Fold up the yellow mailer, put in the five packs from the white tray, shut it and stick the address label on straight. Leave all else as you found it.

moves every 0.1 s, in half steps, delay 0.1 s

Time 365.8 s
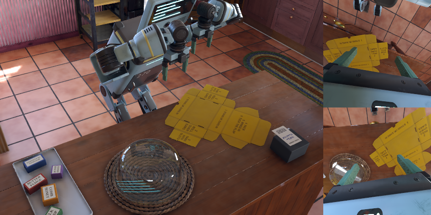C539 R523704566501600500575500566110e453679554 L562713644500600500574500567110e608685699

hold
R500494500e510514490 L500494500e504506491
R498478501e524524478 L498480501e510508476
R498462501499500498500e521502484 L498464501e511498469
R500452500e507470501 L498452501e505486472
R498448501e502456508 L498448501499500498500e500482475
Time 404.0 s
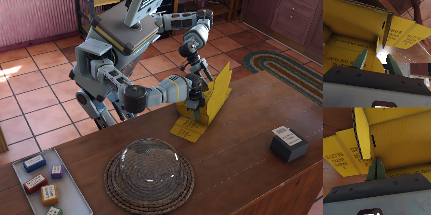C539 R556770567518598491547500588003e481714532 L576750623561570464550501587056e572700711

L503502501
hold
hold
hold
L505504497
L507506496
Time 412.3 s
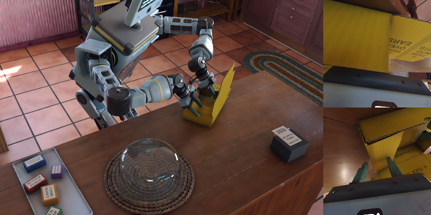C539 R559759569560579494535480592054e464710523 L588770617557577471547498588003e573710705

R503530496476520515500e554490528
R503536496479516511493e545496526
R499546494487510509500e530510518
R495550491496504505485e506520503
R491536482
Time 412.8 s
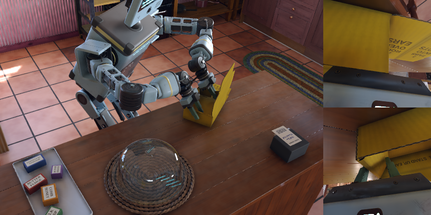C539 R559766568551582473548499588040e477709530 L588770617557577471547498588003e573710705

R487516475499500503491
R486508474 L504518507
R484508466 L508518514
R483508459 L511518521
R484508457 L514516526
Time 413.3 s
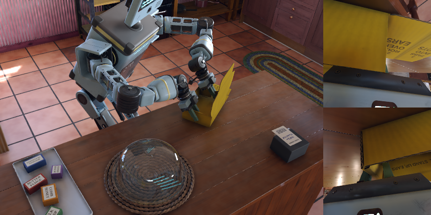C539 R557768567553582477545496589028e473711527 L588770617556577470548498588004e573710705

R485508456494508506506
L512516523
R488518461
R487526464 L513516520504498498510
R489530467 L511516517504498498508
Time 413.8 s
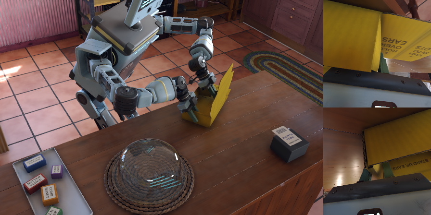C539 R557769566553582478545494589028e471712526 L589770617556577469549498587006e573710706

R491538471 L506516508e500498500
R493546474 L499516489
R494554476 L499514485
hold
R493552474493504513490
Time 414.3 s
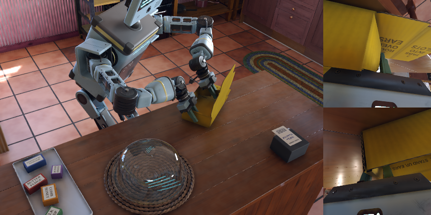C539 R557769566555580476546495588026e471713526 L589771619556578471548498587014e573709706

R494544480e513504507 L500510491500500496500
R497536486493506513475e519498510 L499508489498500496500
R501530493 L496506488496500497500
R504524498 L497504490496500500500
R504522498 L499504494497500499497
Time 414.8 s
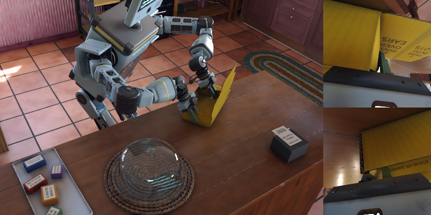C539 R557769566554581475547496588021e473712527 L588770617555577469549500587014e573709706

R504522498 L503506496498498496493
hold
L502506499501500497508
L503506501
hold
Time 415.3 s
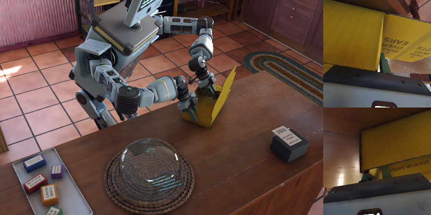C539 R557769566553581475547497588021e474712527 L588770617556577469549500587014e573709706

hold
hold
hold
R505512497505502502500
R505504497516502496500
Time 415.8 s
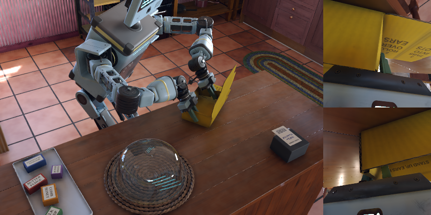C539 R557769566553581475547496588021e474712528 L588770617556577469549500587014e573709706

R505502497523502492500
R502500499524502489500
R500500500517504493500
hold
hold
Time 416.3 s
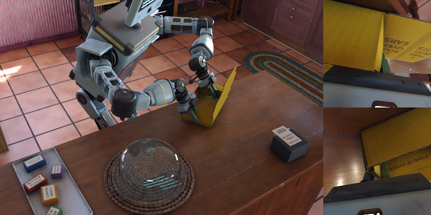C539 R558769565556581483548485586015e469714525 L588770617556577469549500587014e573709706

hold
R506502499501492502510
R512504496488488507506
R507504496482492509500e526484515
R502504499479496511500
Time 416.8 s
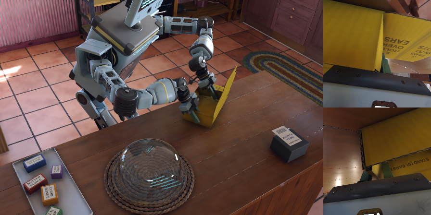C539 R559769565553582477544496590021e473712527 L588770617556577469549500587014e573709706

R499504498486498508500
R499504498
hold
R500502500501500502479
hold
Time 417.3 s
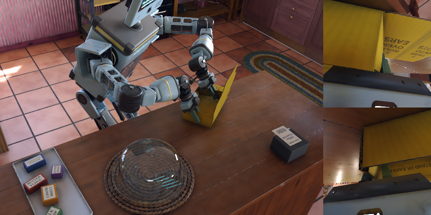C539 R559770565551582473543503590017e475711529 L588770617556577469549500587014e573709706

hold
R501504502498500501500
hold
R501502502502500499500
R501502502507500496500
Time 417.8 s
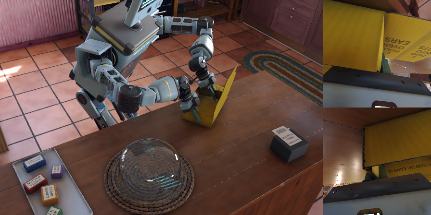C539 R559769564551582474544502590009e475711528 L588770617556577469549500587014e573709706

R501500502512500493500
R501500502516500491500
hold
hold
hold
R504506500506496499508
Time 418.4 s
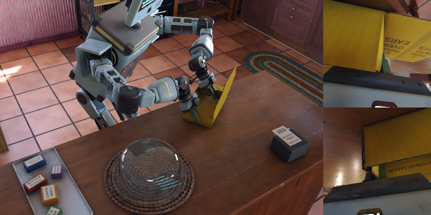C539 R559770564552582475545499589009e474712527 L588770617556577469549500587014e573709706

R508512498500496500500
R508518498500496500500
R506524499
R506532499
R506538499503498501508
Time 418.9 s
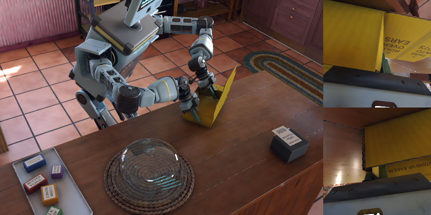C539 R559770564552581474544501590010e474712528 L588770617556577469549500587014e573709706

R506544499
R504542500
hold
hold
hold
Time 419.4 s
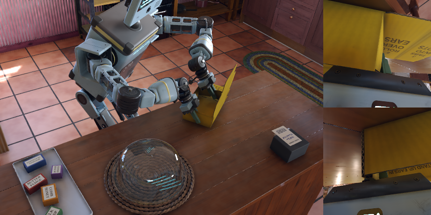C539 R559771564552581474544501590010e475713528 L588770617556577469549500587014e573709706

R506522499503498501507e499502498 L509506491500494500497
R506510499e499494498 L514506483500486500500
R508504498 L510504485499490498497
R508502498 L506502494499496498500
R504500500503498501500 L503506501502500504497
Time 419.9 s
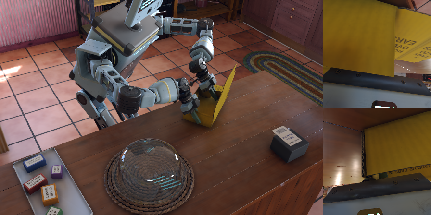C539 R560771564552582474543501590010e475712528 L590771615558577473543500590007e573710702

L498508501504500507500
L496510502505500509500
L495514503507500512500
hold
L495514503505500509507
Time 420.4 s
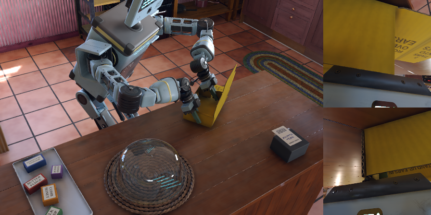C539 R560771564550583475543501590009e475711528 L590771615555579474542500591003e573710702

hold
hold
L496510502503502505500
hold
hold
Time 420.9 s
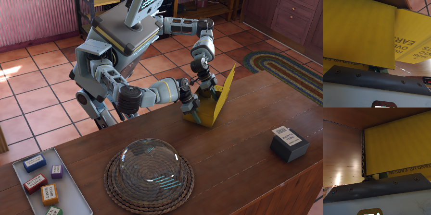C539 R560771564551582475543501590009e475712528 L589771615553581475543500590003e573710702

hold
hold
R499500503
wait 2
R503498496498500501490 L498510505502500504490
R502496492495502503510 L501512511
R501496488495504503507 L504512516
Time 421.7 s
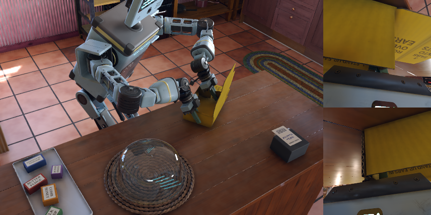C539 R560771564551582474543501590009e475711528 L589771615553581474543501590003e573710703

L505512518
R499502494 L506512515
hold
R499510494 L505512513
R499516494
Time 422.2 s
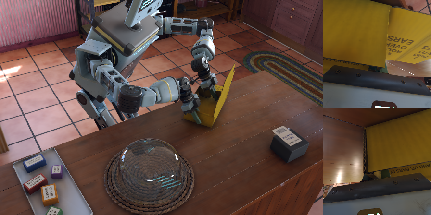C539 R560770563551582473544503590017e475711528 L589771616553581473544501590002e573710705

R499522494
R499528494
R497534495
R497538495
R499538494
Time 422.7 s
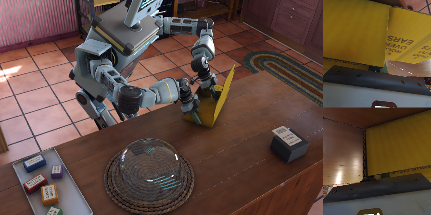C539 R560771563551581473543502590017e475712528 L589771616553581473544501590003e573710704

hold
hold
hold
R500538491 L498502505503494501510
R499540489 L494496501501492497508
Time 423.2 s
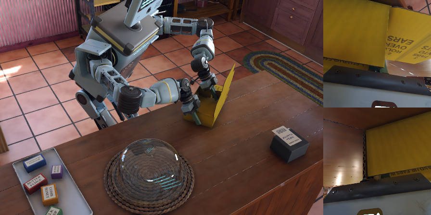C539 R560772563550583474543502590017e475712528 L589771616553581473544501590003e573710704

R497542486 L493490495497494490500e498490488
R499544485 L496494493496498488500
R499544485 L500498496
hold
hold
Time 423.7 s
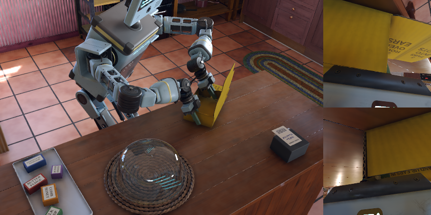C539 R560772563549583474543502590017e475712528 L588770617559577474541500591011e573709703

L502502495500500500500
hold
L503502496
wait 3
L502502495
hold
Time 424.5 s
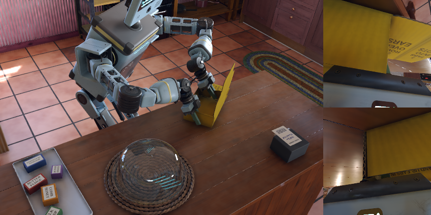C539 R560772563549583474543502590017e475712528 L588770617559576474541500591011e573709703

hold
L504502495
hold
R501536488
R502522492497498495500
R507506496501496493500
R510490501501496493500
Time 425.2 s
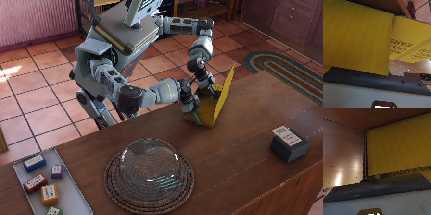C539 R560772563549584476542501591016e475712528 L588770616559577474541500591011e573709702

R511486503501496493500
R506490503
hold
hold
hold
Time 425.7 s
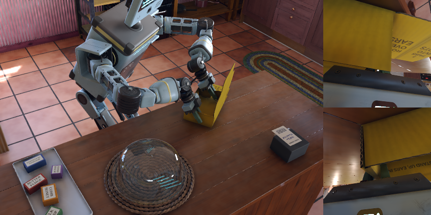C539 R561770564552582477541500591016e474712528 L588770616559577474541500591011e573709702

hold
hold
R500504500
hold
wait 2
L487500505506500511500
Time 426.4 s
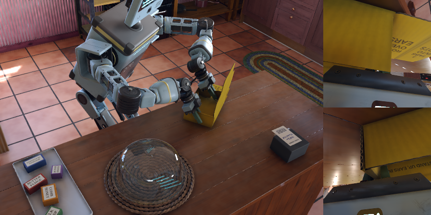C539 R561770564552582477541500591016e474712528 L588770616559577474541500591011e573709702

L476500511511500524500
L474498511513500529500
L475498513513498529500
L474498511512498527500
L473500512512500527500e499492494
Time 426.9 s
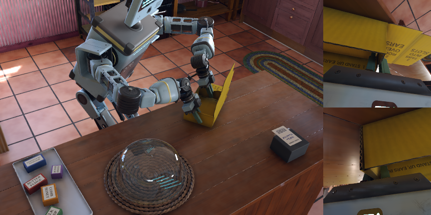C539 R561770564552582477541500591016e474712528 L582769619540590482540500592011e572708703

Re500492500 L468508513510500522500e500496496
L470516512505500513500e500502500
L480526509504500507500e501512502
L492530506501500502500
L496522502498500492500
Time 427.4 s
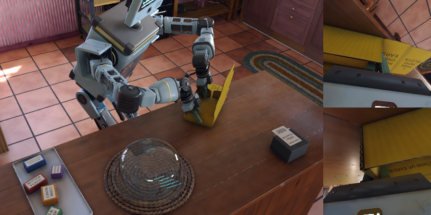C539 R561770564552582477541500591016e474711528 L575773622527596488540500591011e572708702

L498518501495500487500
L498518501494500485500
L498518501493500488500
L498518501496502493500
hold
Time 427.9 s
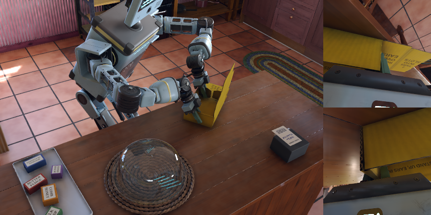C539 R561770564552582477541500591016e474711528 L575773622539590482540500592011e573709703

hold
L498518501499500498500
L498518501497500495500
L498518501498500492500
L498518501498500492500
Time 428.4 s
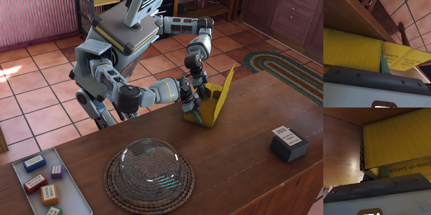C539 R561770564552582477541500591016e474711528 L575772622543588480540501592010e573709704

L498518501497500495500
hold
hold
R500508500500498500497 L498518501502500499500
R500512500500498500484 L500518500500500496500
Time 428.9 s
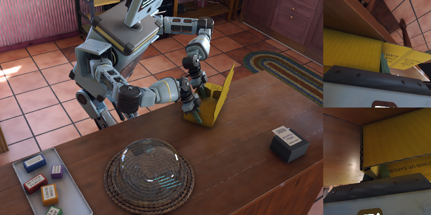C539 R561771564553582477540500592013e474711528 L575772622548585479540500592010e573709704

R502510499
hold
hold
L500516500500500500507
L504508498e499496494
L505494497
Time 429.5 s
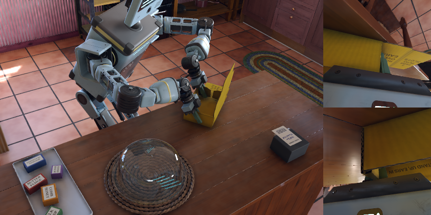C539 R561771564552582476541501591009e475711528 L575772622549585478540501592015e573709704

L507462496
L507428496
L503414501496504502500e496454518
R502510499 L498416505493508508482e497458536
R509512491500504500500 L488432525489510513500e497472563
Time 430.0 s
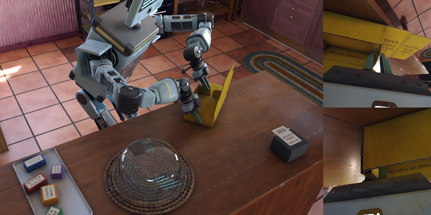C539 R561771564553582477540500592009e474712528 L576757621547585476542502591017e572702706

R517512482503508501500 L475454547486512517500
R514514483506506499500 L468486563484514520500
R505512488512504496500 L467514565484514520500
R501512490513502495500 L478546548483514518500
R501512490513502495500 L493570524484514517500
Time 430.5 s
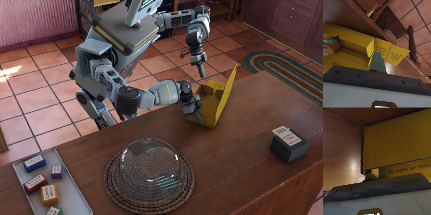C539 R563771562555582481542493590009e473712527 L568751636529586459551523583000e570702730

R501514490513502495500 L506582506490512515500e491548539
R501514490513502495500 L514580492490508507500e495542516
L522556481486504491500e497538504
L529530478483502477500e498528501
L533514478482502471500
